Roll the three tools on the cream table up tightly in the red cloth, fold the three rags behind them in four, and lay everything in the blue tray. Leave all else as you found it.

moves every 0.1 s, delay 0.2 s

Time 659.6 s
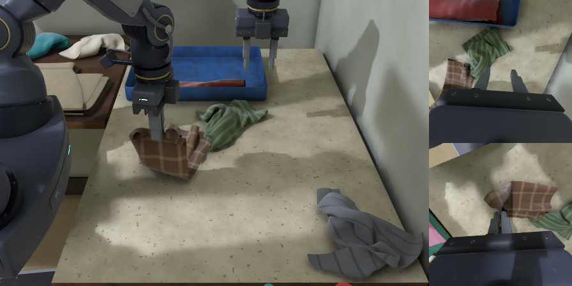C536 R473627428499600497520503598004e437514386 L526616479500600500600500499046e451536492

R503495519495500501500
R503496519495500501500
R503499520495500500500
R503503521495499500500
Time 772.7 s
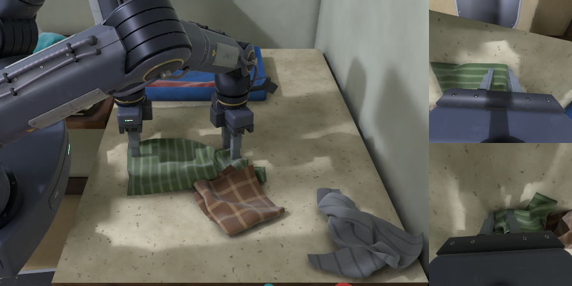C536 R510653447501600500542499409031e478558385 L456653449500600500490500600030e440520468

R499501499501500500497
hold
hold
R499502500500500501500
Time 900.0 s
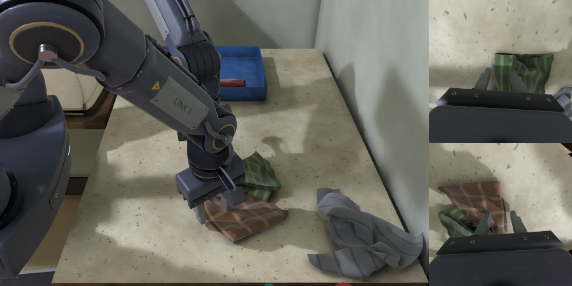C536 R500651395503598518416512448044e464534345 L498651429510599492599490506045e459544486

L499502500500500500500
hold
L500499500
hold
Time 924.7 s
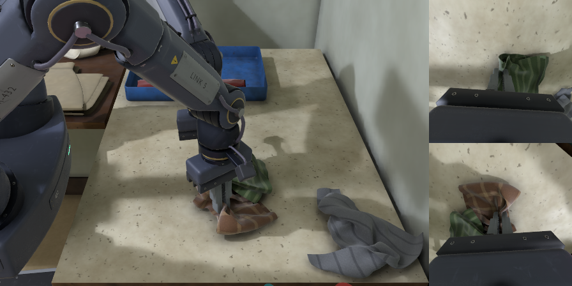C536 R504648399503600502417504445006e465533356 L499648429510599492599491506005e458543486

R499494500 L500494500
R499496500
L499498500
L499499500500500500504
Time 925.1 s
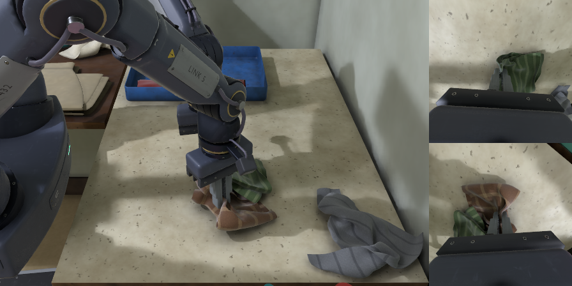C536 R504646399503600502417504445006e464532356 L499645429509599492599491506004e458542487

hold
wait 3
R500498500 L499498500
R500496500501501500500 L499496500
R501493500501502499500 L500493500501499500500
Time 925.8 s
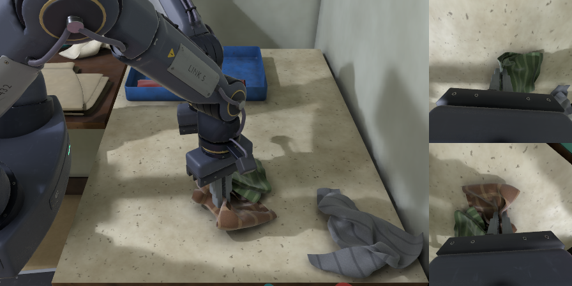C536 R504645399503600502417504445006e464532356 L499645429509599492599491506004e457542487

R501491500501502498500 L501491500
R501488500502503498500 L502489500501499500500
R501487500502503498500 L501488500501499500500
R502487500502504498500 L501487500501499500500
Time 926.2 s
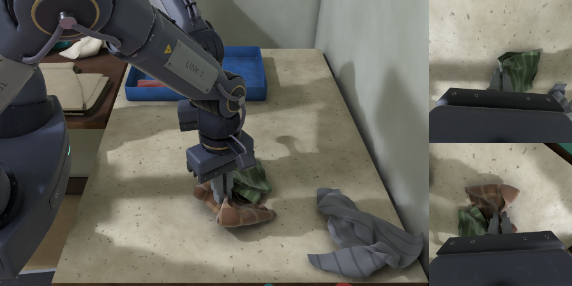C536 R505642399505600504415507447006e462530355 L500642429509599493599491507004e456540487

R502487500502504498500 L502486500501499500500
R502486500502504499500 L502486500501499500500
R501486500502504499500 L502486500501499500500
R502486500502504500500 L502487500501499501500
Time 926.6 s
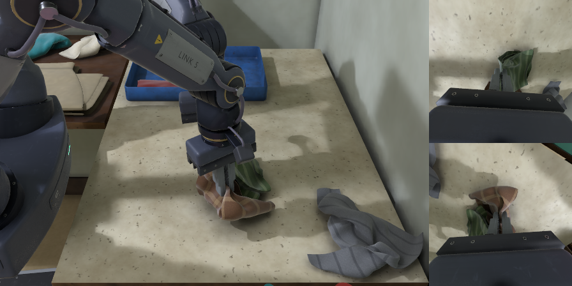C536 R506637399508599507413510452006e459527353 L501637429509599494599491508004e455538486

R501486500501504502500 L502487500501499502500
R502486500500505503500 L502487500500499503500
R502486500500505504500 L502486500500499504500
R502487500500505504500 L502486500500499504500
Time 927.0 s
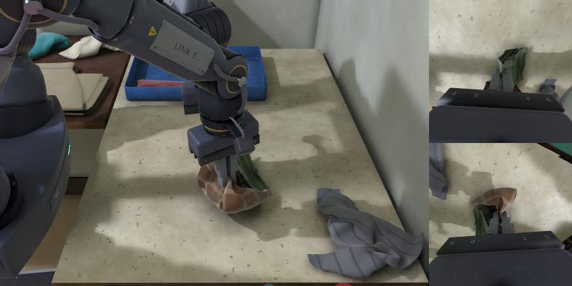C536 R507631399507599508410509458006e457526351 L502631429507600495599493510004e454537486

R502487500500505504500 L502486500500499503500
R501487500500505503500 L502488500500499503500
R500489500500504503500 L501489500500499503500
R500492500500503502500 L501492500500500502500
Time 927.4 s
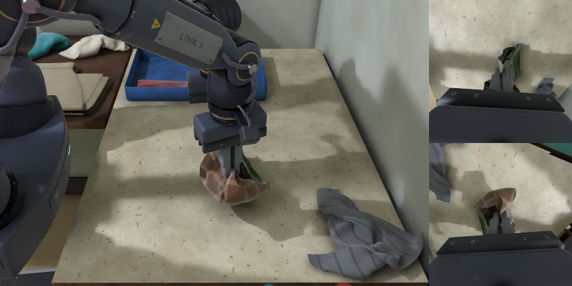C536 R508626399502600508407505464006e456525351 L503626429502600495599498511004e454537486

R500495500500502501500 L500495500500500501500
hold
L499499500
hold
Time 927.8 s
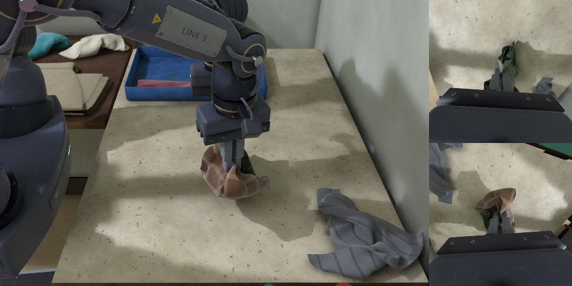C536 R508624398500600508406503467006e456525351 L504624429500600495599501511004e454537486

hold
hold
hold
hold
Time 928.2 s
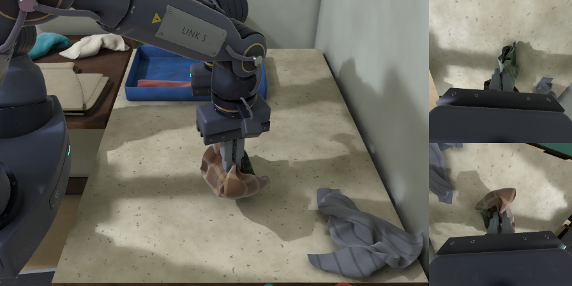C536 R508624398500600508406503467006e456525351 L504624429500600495599500511004e454537486

hold
R499497501 L498497501500499500500
R499494502501499500500 L497495502500498500500
R498490505501497500500 L495491504500497500500
R498487506501496500500 L493487506501496500500
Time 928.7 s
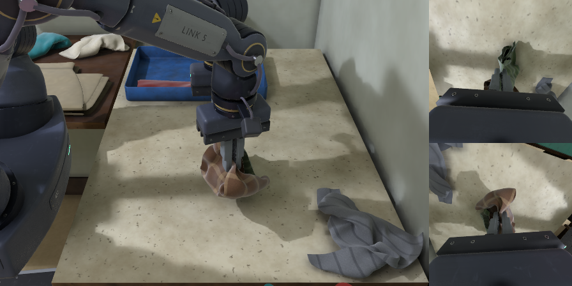C536 R508623399500600508406503466006e456525351 L503623429500600495599501512004e454536486

R498483508501495500500 L491483507501494500500
R497482509501494499500 L490481508501493501500
R496482512501493499500 L489481509501492501500
R496484513501492499500 L489483510501492500500e488491508
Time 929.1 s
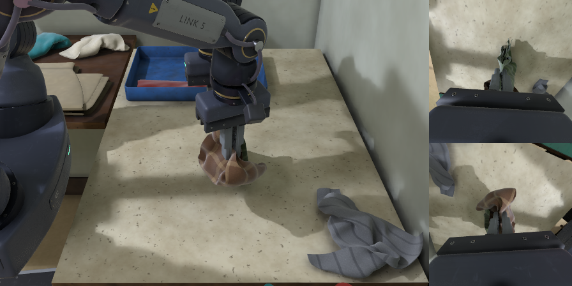C536 R508617402500600510409504460006e454523350 L500617432500600496598501520004e449532487

R496487515501491499500 L488488511500491500500
R496490518501490499500 L486491514500490500500
R495493521500490499500 L485493515500490500500
R495494522500489499500 L486494515501489500500
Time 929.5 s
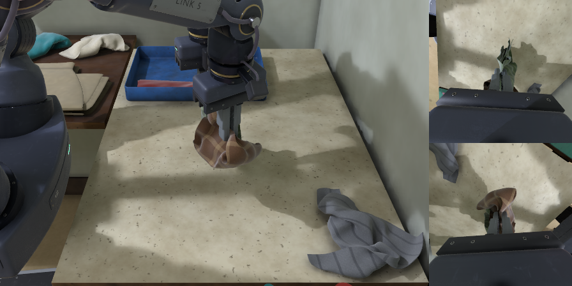C536 R506612408500599511415506448006e454523352 L496612437500600497595501532004e443527491

R495496522501489499500 L486496515501489500500
R495496522501489498500 L485496516501489500500
R494496523501489498500 L484496516500489500500
R494495523501489498500 L484495516500488500500
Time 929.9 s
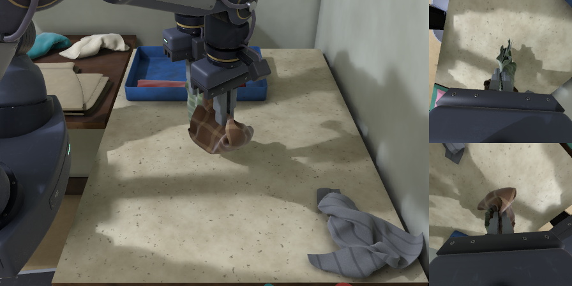C536 R505610417500599512424508436006e456524356 L490610443501600498588500547004e436523494

R494495523501488499500 L485495515500488500500
R494495522501488499500 L485495515501489500500
R495496522501489498500 L485496515501489500500
R495496522502489498500 L485496516500489500500
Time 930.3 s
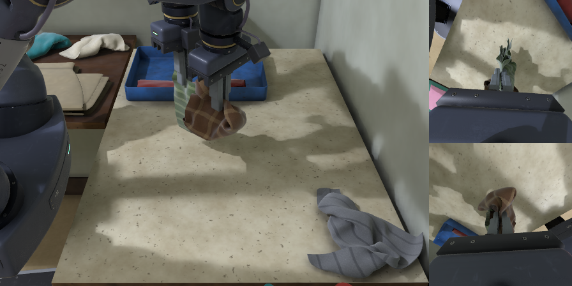C536 R503608427500599513435510424006e458525360 L484608450502600499580499561004e427519496

R494495523502489498500 L485495516500489499500
R494496522501489499500 L485495516501488499500
R494496522501488498500 L485496515501488500500
R495496523501488498500 L486497514501489500500
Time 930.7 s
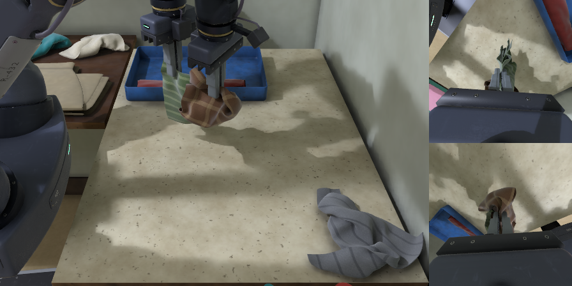C536 R501607437500599515450512414006e460527365 L478607457503600500567498574004e418515498

R495496524502489498500 L487497514500489499500
R494498524502489498500 L488497513501488499500
R493498524503488497500 L489498513501488499500
R493498525503487497500 L490498513501488499500
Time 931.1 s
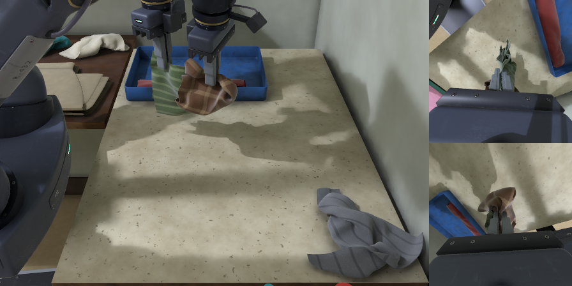C536 R499606446500599517463515408006e462529370 L473606463504600501556497583004e410513498

R493498525503488497500 L490498513501488499500
R493499525503488497500 L490498513501487498500
R493498526503488497500 L489499513501487498500
R493498525503488497500 L489499513501488499500
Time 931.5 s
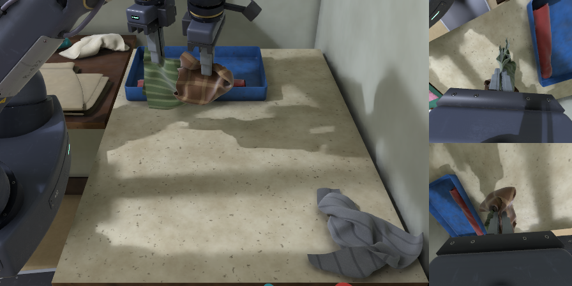C536 R497605457501598520480520404006e463531376 L470605468505600503540495591004e404511497

R493498525503488497500 L490498512502488499500
R494499524503488497500 L490498512502488499500
R494499524503488497500 L489498512501488498500
R493498525503488497500 L489499513501488498500
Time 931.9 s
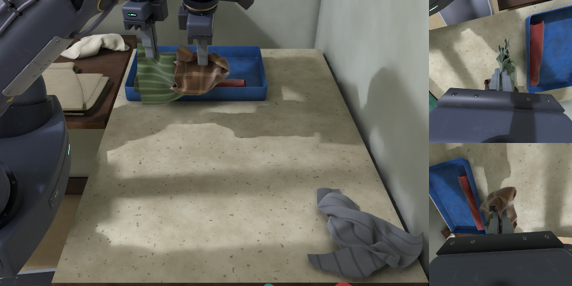C536 R494605468501597524498524403006e465534382 L466605474507600506524493597004e397510496

R492498525503488497500 L490499513501488499500
R493498525503489497500 L490499513501488499500
R494499522502490497500 L491498511501489499500
R494498519502491497500 L491498509501490499500
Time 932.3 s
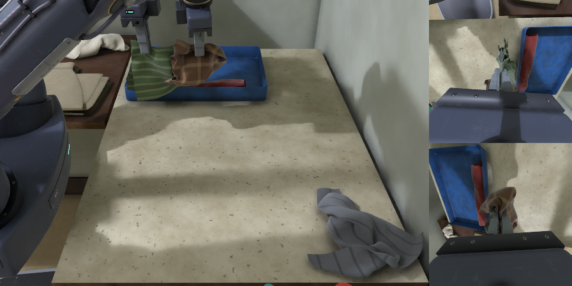C536 R492605478500596528515527405006e465538389 L462605479507599508507492599004e391509495

R495498513502493498500 L493498506501493499500
R497499507502496499500 L496499503501496499500
R499499503501498499500 L498499501
L499499500500499500500
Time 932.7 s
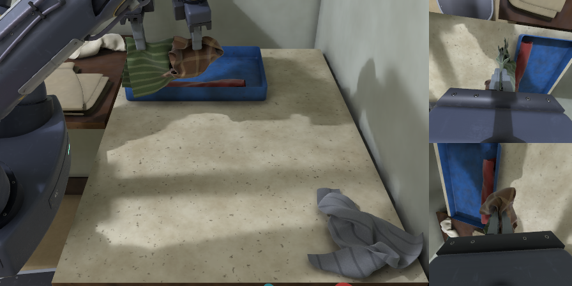C536 R490604485500595530525529408006e465540393 L459605483508599510496490599004e388509494

R499499499
hold
hold
hold
L499499498
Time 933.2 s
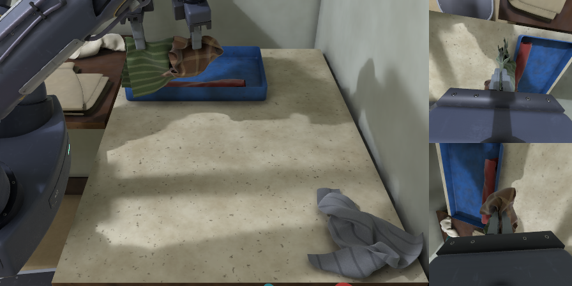C536 R490604485500595530526529408006e465540393 L459605483508599510495490599004e388509494

R499498498 L499499497
hold
hold
hold
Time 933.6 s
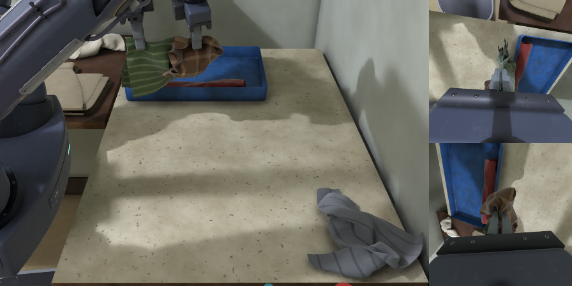C536 R490604485500595530526529408006e465540393 L459605483508599510495490599004e388509494

hold
hold
hold
hold
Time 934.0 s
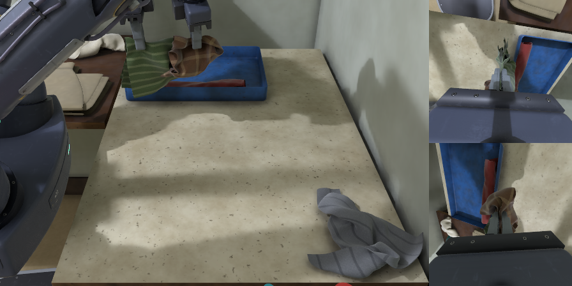C536 R490604485500595530525529408006e465540393 L459605482508599510495490599004e388509494

hold
hold
R500499501 L500499502
R500499504501500500500 L500499505501500500500
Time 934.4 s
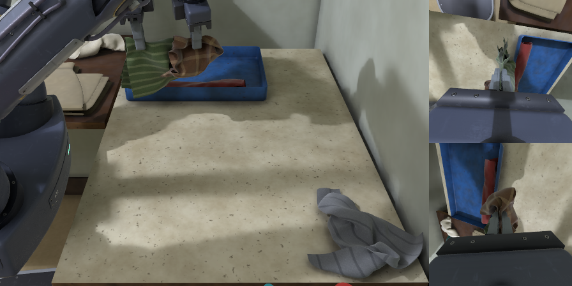C536 R490604485500595530526529408006e465540393 L459605482508599510495490599004e388509494

R501499510503501500500 L500498512502501500500
R501499515504501500500 L499498517503502499500
R502499520505502500500 L499498523504502499500
R502499522506502500500 L500498526504502499500
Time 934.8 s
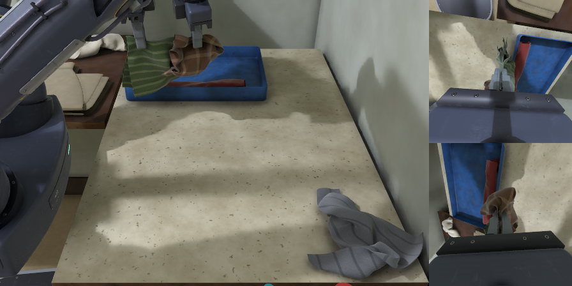C536 R491604488501595532525531408006e465541395 L460604486508599511496489599004e387509493

R502499523506502500500 L501498528504502499500
R502498523506502500500 L500498528504502499500
R502498523506503500500 L500497527504502500500
R502498523506503499500 L501497527504502500500
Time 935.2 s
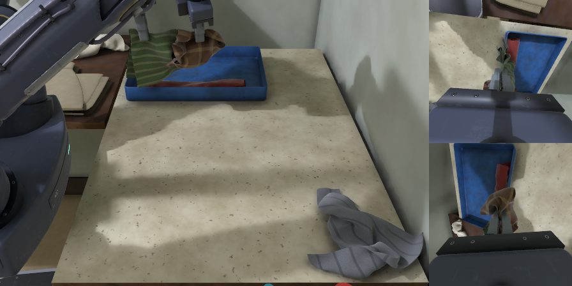C536 R492604497501592539522538410006e465545401 L460604497510598516499484599004e385509493

R502499523506502499504 L501498527504502499500
R503499523507502499500 L500498527505502499500
R502499523507502500500 L500498527505502499500
R502499522507503500500 L500498527504502499500
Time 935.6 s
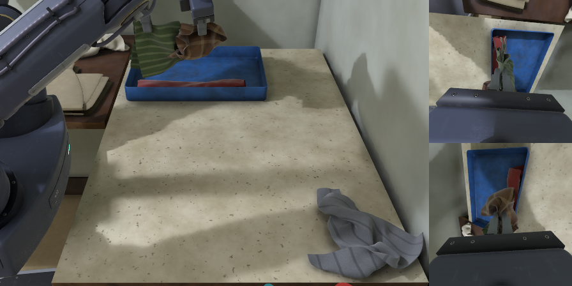C536 R493604507503589546519545413006e464549407 L461603509511597521502479598004e385509493

R502499523508503500500 L500500528504502500500
R502500522508503500500 L500501528504503500500
R502501520509503499500 L500502527505503500500
R502502520510503499500 L500502527505503499500
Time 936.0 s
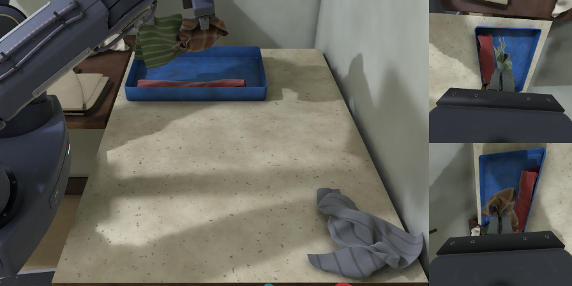C536 R495604517505584555515553417006e463554412 L461603520512596526505474596004e387509493

R501502520510503499500 L499502527505503500500
R501502520509503500500 L500502527504503500500
R501503519509503500500 L500504527504503500500
R501505518509503500500 L500505525504503500500
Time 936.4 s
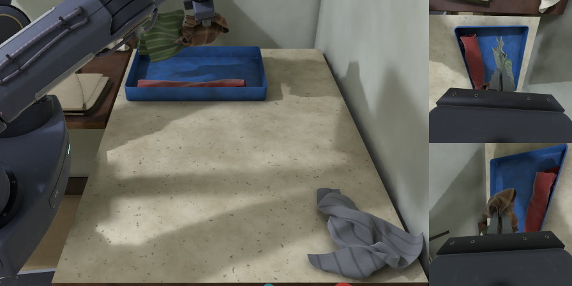C536 R496605526508576564513563424006e463557415 L461605532513594531510468594004e389509495

R501507516508503500500 L499508522504503500500
R501510514507503500500 L500510519504503500500
R500512513506502500500 L500513517503502500500
R500514512505502500500 L500514516503502501500
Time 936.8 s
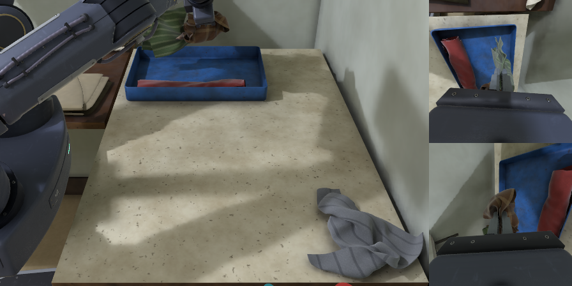C536 R496608533511569572509571431006e463562418 L462608542515593535514463592004e393510497

R500512510505502500500 L500513513503502501500
R500511509504502500500 L500511511
R500507506503501500500 L500507508502501500500
R499503503502500500500 L499504505
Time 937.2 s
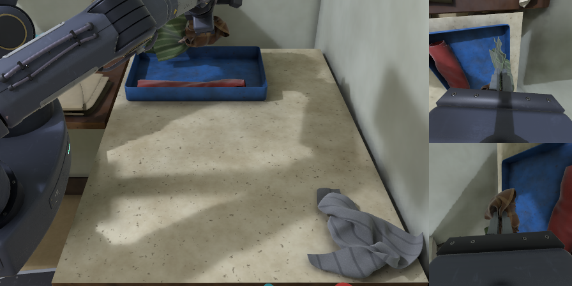C536 R497614538513563576507576436006e462568421 L462614549515591538517460590004e398512501

R499501500502500500500 L499501501
hold
hold
hold
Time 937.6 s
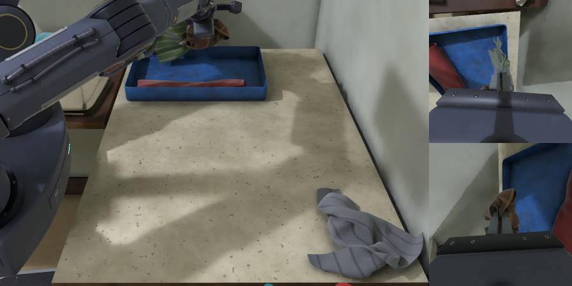C536 R497616540513561578507578438006e462570421 L462616551515591539517459590004e399513501

hold
hold
hold
R499499499 L499500500
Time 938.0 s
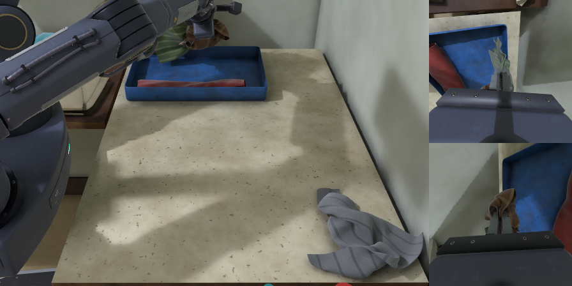C536 R497616540513561578507578438006e462570421 L462616551515591539517459590004e399513501

R499500499 L499501500501500500500
R499502500 L499503501
R499503501 L498505502502500500500
R499504501500501500500 L498506504502500500500
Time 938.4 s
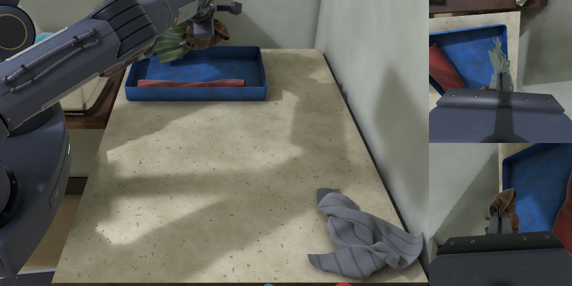C536 R497616540513561578507578438006e462570421 L462616551515591539517459589004e399513502

R499504501 L498507504503500500500
R499505500 L498507503503500500500
R499505500 L498508501503500499500
R499505499 L497508498
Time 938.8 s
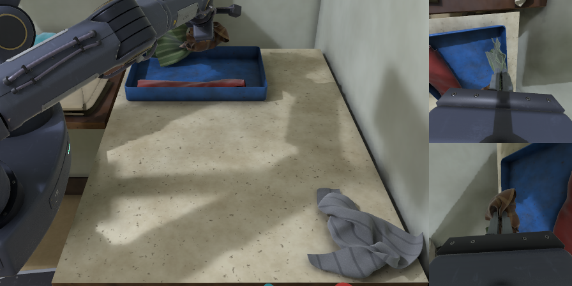C536 R497618541514562578506578437006e461572423 L462620553515590542517456588004e402514503

R499505498 L498507496502500500500
R498506496499500500500 L498507494502500500500
R499506496 L498507493502500500500e503503503
R499505496499500500500 L497507492502500500500
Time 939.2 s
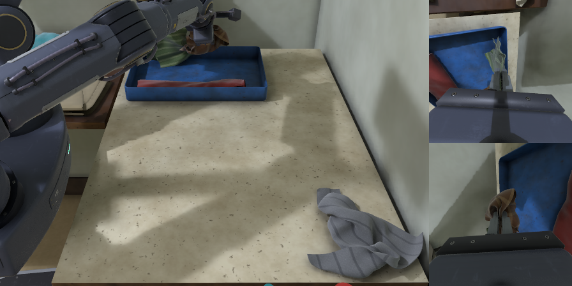C536 R497621541514562578506578437006e462573423 L462623553515588544517454587004e404514504

R499506496 L497507492502500500500
R498506495499500499500 L497508491502500500500
R498506495 L497508492
R499505496499501500500 L498508492501500500500
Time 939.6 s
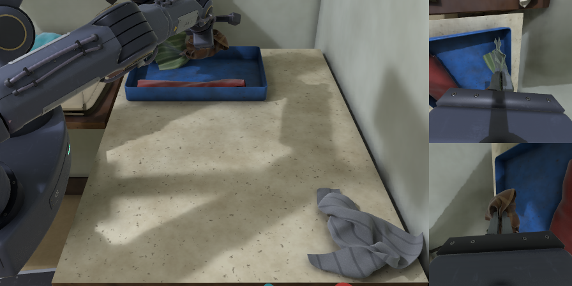C536 R497624540513563577506577436006e462573422 L461627550515587546517451586004e405515504

R499506496499501501500 L498508492
R498507497498500500500 L498509492
R499507496 L498508492
R499507497498500500500 L498508492
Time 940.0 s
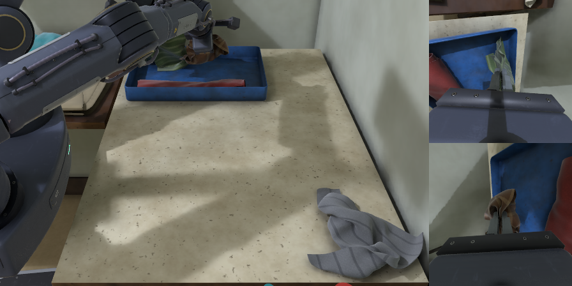C536 R497627539514565575506575434006e462573422 L460630547515587547517451585004e408516505

R499507496 L498508492
R498506497499500500500 L498508493
R499506496499500500500 L498507494
R499503497499500500500 L498504495
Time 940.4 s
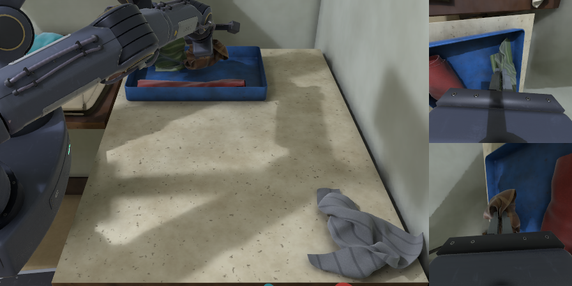C536 R496630538514566573506573432006e462574422 L459634544515587547517451585004e410517506

R499502498 L498502496
L499501498
hold
hold
